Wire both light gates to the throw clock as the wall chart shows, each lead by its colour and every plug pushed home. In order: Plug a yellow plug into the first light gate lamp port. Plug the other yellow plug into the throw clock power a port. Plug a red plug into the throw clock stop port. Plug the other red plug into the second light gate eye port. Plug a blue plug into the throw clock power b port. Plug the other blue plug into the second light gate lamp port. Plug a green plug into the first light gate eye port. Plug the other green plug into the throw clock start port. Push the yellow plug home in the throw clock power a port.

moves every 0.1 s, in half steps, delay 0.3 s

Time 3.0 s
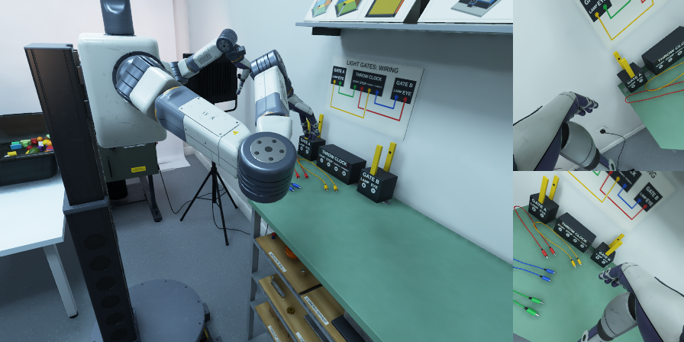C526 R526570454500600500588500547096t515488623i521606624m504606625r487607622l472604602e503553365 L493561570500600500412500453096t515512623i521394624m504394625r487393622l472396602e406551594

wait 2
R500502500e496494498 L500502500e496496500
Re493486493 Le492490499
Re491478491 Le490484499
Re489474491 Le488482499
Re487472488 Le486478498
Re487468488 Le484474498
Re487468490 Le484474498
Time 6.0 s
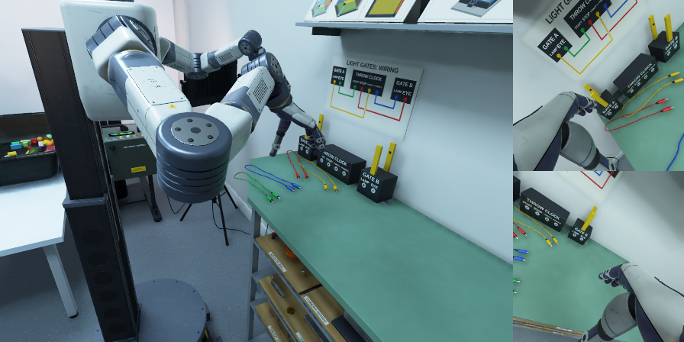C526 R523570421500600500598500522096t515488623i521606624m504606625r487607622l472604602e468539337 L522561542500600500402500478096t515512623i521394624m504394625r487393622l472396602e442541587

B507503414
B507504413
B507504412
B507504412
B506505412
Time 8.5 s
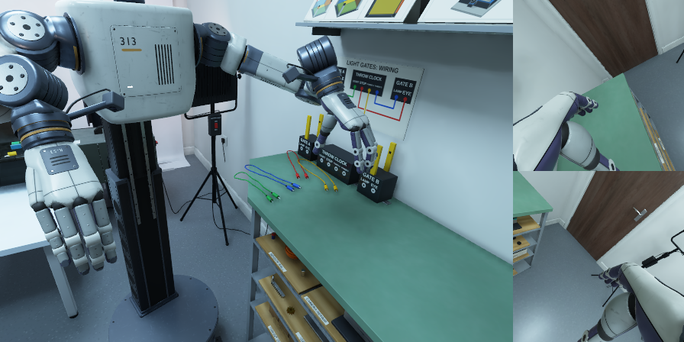C526 R439570337500600500567500425096t515488623i521606624m504606625r487607622l472604602e341540342 L544561397500600500433500575096t515512623i521394624m504394625r487393622l472396602e544541492

L502496482494504497500e495514489
L504490462487508494500e488532478
L509484441477512491500e480552467
L515482427469512488500e468568460
L527482423465510486500e455584456
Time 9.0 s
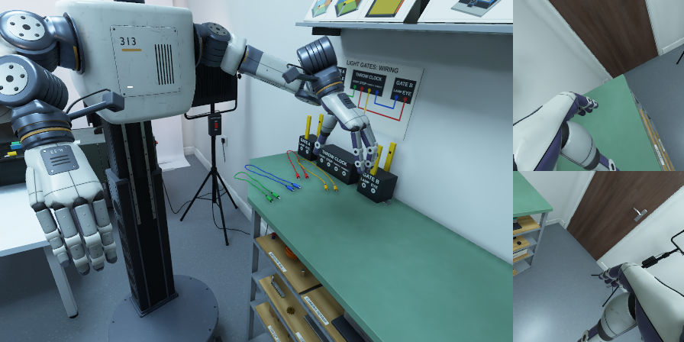C526 R439570337500600500567500425096t515488623i521606624m504606625r487607622l472604602e341540342 L544560395500600498434501575096t515512623i521394624m504394625r487393622l472396602e543541491

L542488431464504482500e439596455
L560504449464496480500e422606459
L576524473470488480500e407610465
L587550500478480481500e398604474
L588574526488474482500e391594481
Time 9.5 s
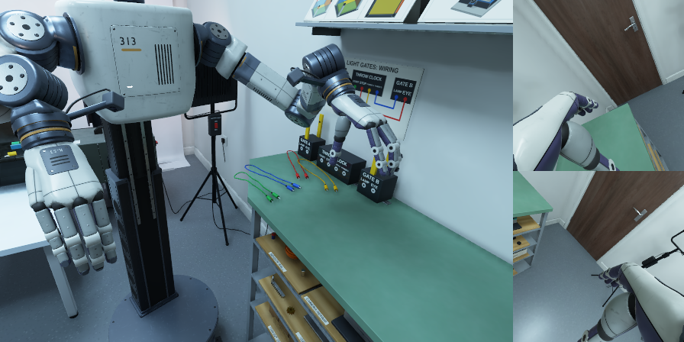C526 R439570337500600500567500425096t515488623i521606624m504606625r487607622l472604602e341539342 L549556378509596474442526577096t515512623i521394624m504394625r487393622l472396602e535558481

L581594546498472486500e393580489
L568600558505474489500e402564492
L550594558509478491500e418548496
L532578550509482493500e436534498
L517546530506490497500e462518500
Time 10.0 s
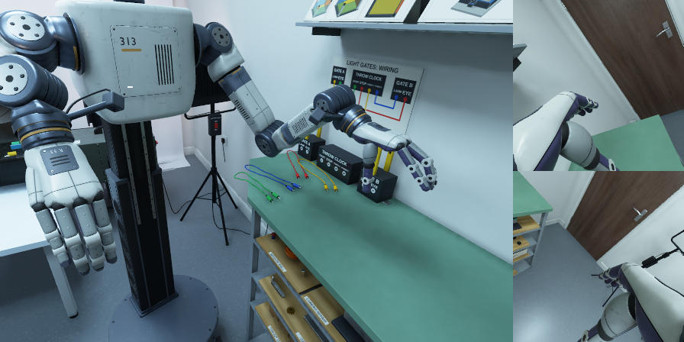C526 R439570337500600500567500425096t515488623i521606624m504606625r487607622l472604602e341539342 L570569379528589463436546562096t515512623i521394624m504394625r487393622l472396602e511581475

L507520513
L502504502502498498500
hold
hold
hold
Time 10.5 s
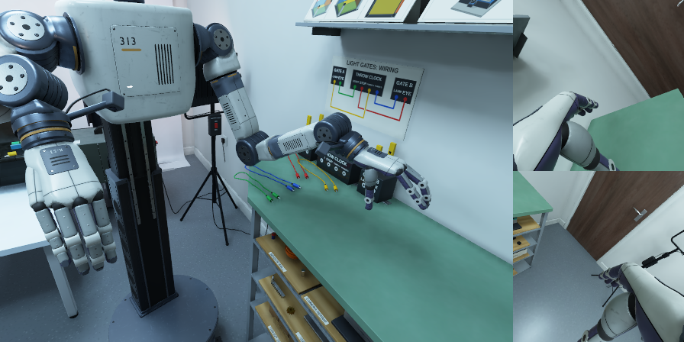C526 R439570337500600500567500425096t515488623i521606624m504606625r487607622l472604602e341539342 L577584389535589472431545557096t515512623i521394624m504394625r487393622l472396602e498589475

Lm500502500
Li498500500m500519499r500511501l500502501
Li496500500m500544485r500542494l502524507
Li495500500m501555462r502563467l506554496
Lm502540457r503550448l507560468
Li498500500m502516470l505537455
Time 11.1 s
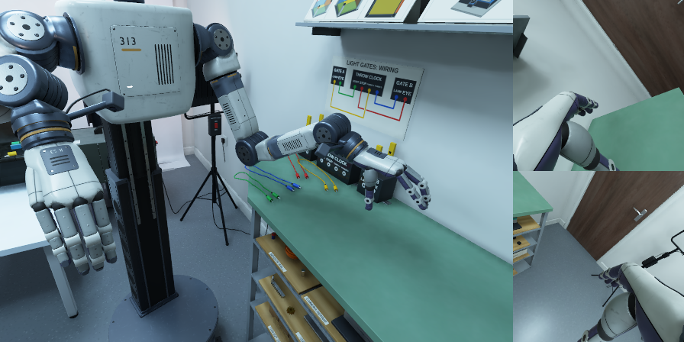C526 R439570337500600500567500425096t515488623i521606624m504606625r487607622l472604602e341539342 L577584389536589472431545556096t515512623i520394624m504407625r487401622l472398603e498589474

Ll501510466
Lm500501494l500500486
Lt500499500i500501500m500500495r500499495l500499494
L498504514500500502500t500488501i500511501
L496510534500496504500t500485501i500513501m500500499
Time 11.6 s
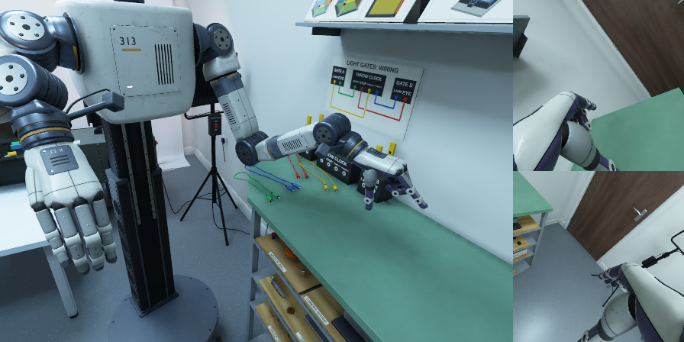C526 R439570337500600500567500425096t515488623i521606624m504606625r487607622l472604602e341539342 L577584389536589472431545556072t515512623i515395624m506456578r490461571l478462564e498589474

L495518562499492508500t500487499i500515495
L492524586499490510500t500489493i500514487
L488530601499490512500t500487484i500513483
L488532605497488512500t501490485i501510489
L487534607499488512500t501490489i501510495
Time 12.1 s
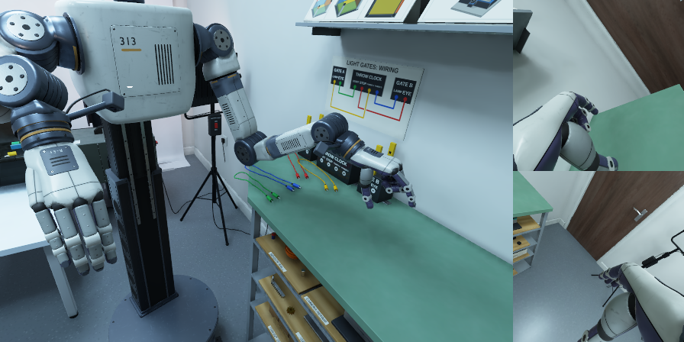C526 R439570337500600500567500425096t515488623i521606624m504606625r487607622l472604602e341539342 L576587397534590473428543554047t515496623i515413622m506456575r490460566l479461560e495591482

L488532605499488512500t501489496i501510499
L488532605498488514500t501488499i501505500
L487534607498486514500i501505500
L489534607498486514500t499503499i500502499m500500499l500500499
L489534607498488514500t500498497i501509496m500500497r500500497l500500498
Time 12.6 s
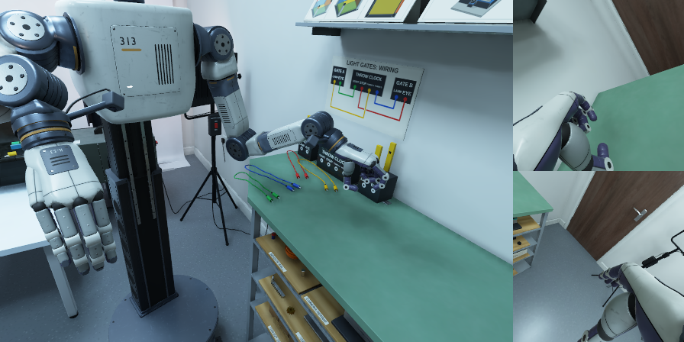C526 R439570337500600500567500425096t515488623i521606624m504606625r487607622l472604602e341539342 L573595422527593474419537546019t517477607i517431608m506456575r490460566l479461560e485594500

L492536606498488514500t500501500i500502500m501500500r499500500l501500500
L492538606500486514500t501498501m500500501r500500501
L494540606500484514500t500500501i500500501r500500501l500500501
L494540606498484516500t500492497i501507497m500500498r500499498l500500498
L496544604498484516500t500498500i500499501m500500501r500499500l500500501
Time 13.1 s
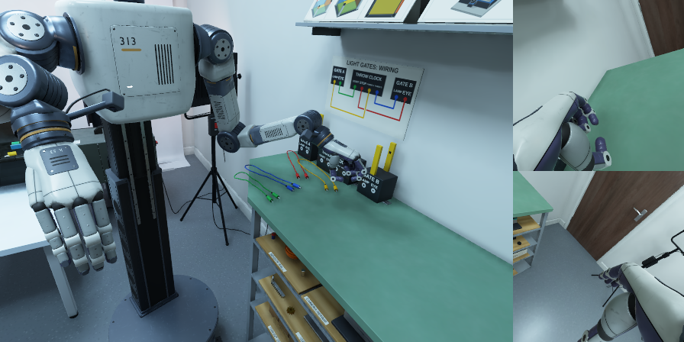C526 R439570337500600500567500425096t515488623i521606624m504606625r487607622l472604602e341539342 L570602446520595475411528537011t517473605i518438606m506457573r490460565l479461559e477592513

L498546604498484518500t500500501m500500501r500500501l500500501
L500546605498482518500i499495502
L500546605498482518500
L500546601498482516500
L501544597498484516500
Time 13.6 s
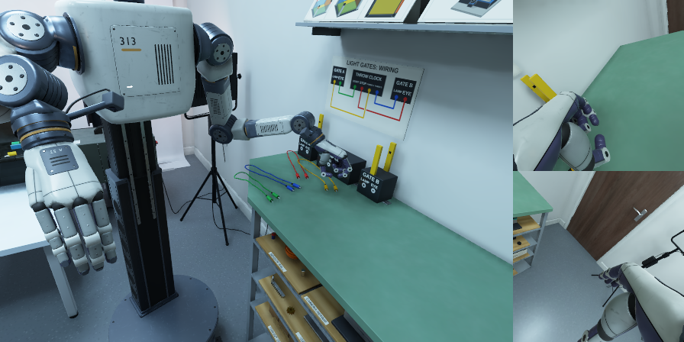C526 R439570337500600500567500425096t515488623i521606624m504606625r487607622l472604602e341539342 L568614474509596475404515523009t517470606i518436608m506457574r490460566l478461560e467587528

L500540585498486516500
L500530564499488512500
L500518538501492506500
L500508518
hold
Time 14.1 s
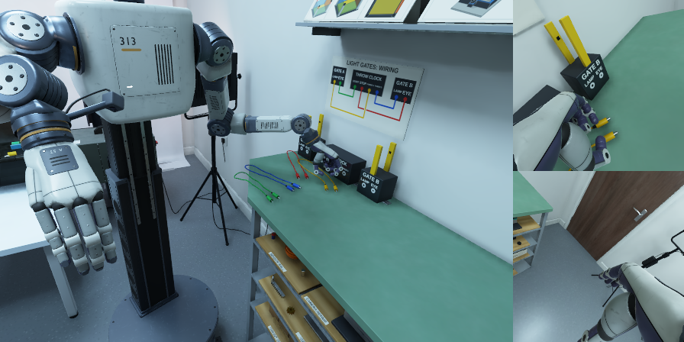C526 R439570337500600500567500425096t515488623i521606624m504606625r487607622l472604602e341539342 L568624497499596473400502509011t517471607i517435608m506457574r490460566l478461560e465584534

L500500500500500500500
hold
hold
L500512486
L499526472500502500500
L500534466
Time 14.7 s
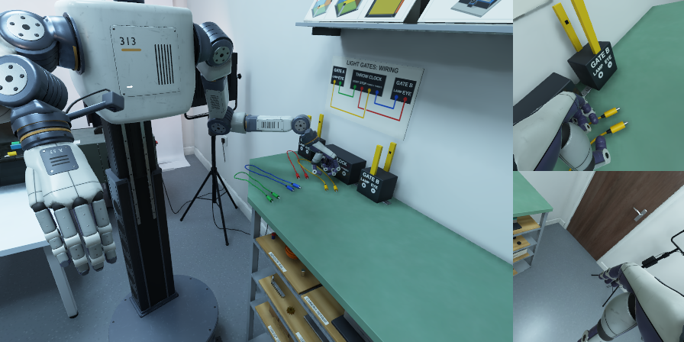C526 R439570337500600500567500425096t515488623i521606624m504606625r487607622l472604602e341539342 L568626501498596474400500507011t517471607i517435608m506457574r490460566l478461560e464583535

L501534474
L500530486
L499526494
L498520500
L496516500
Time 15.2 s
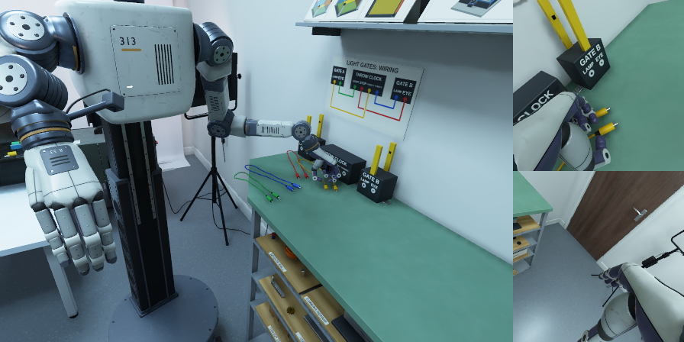C526 R439570337500600500567500425096t515488623i521606624m504606625r487607622l472604602e341539342 L568632495498596474400500508011t517471607i517435608m506457574r490460566l478461560e465586530

L496514502
L496512502t501495500i501505500
L500508500
Lt500496500i500505500
L506504499i500505500
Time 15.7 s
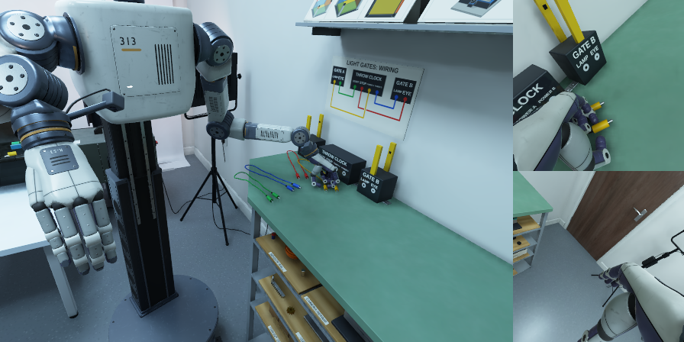C526 R439570337500600500567500425096t515488623i521606624m504606625r487607622l472604602e341539342 L567636495498596474400500508011t517471607i517435608m506457574r490460566l478461560e464586530

L508504499i500505500
Lt500503500i500501500
Lt500498498i500502498m500500499r500500499l501500499
Lt501493496i501505496m500500497r500500497l501500497
Lt501490495i502508495
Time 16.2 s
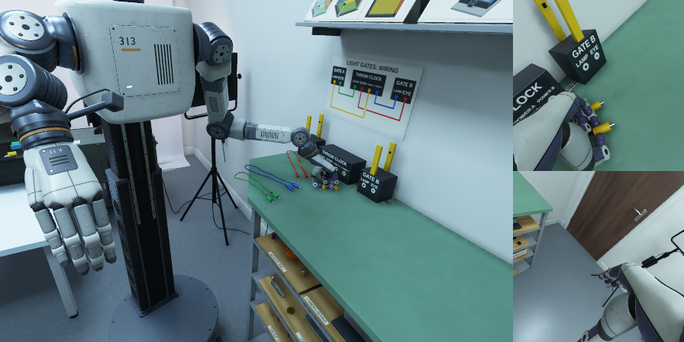C526 R439570337500600500567500425096t515488623i521606624m504606625r487607622l472604602e341539342 L568636495498596474400500508003t518467606i518442608m506457574r490460566l478461560e465587529

L500494500t501492496m500500497r500500497l501500497
L500486500t500493498i501508498m500500497r500500497l501500497
L500474500t500496499i500505499m500500497r500500497
L500470500t500497499i500504499m500500497r500500497l500500498
L500466500m500500497r500500497l500500498
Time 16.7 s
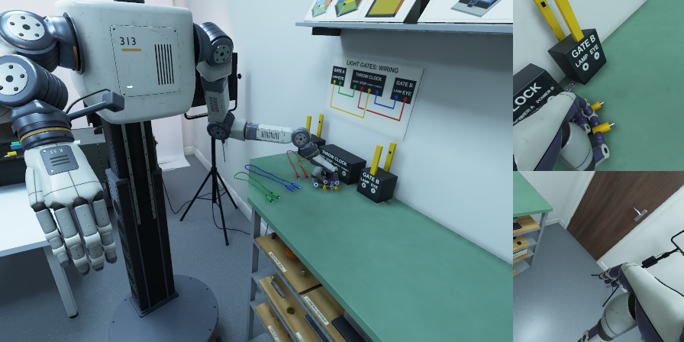C526 R439570337500600500567500425096t515488623i521606624m504606625r487607622l472604602e341539342 L568637495498596474400500508001t518465604i519443606m506457571r490460563l479461557e465587529

L502468500m500500497l500500498
L502478500m500500497r500499498l500499498
hold
Lm500499498r500499499
L500500500
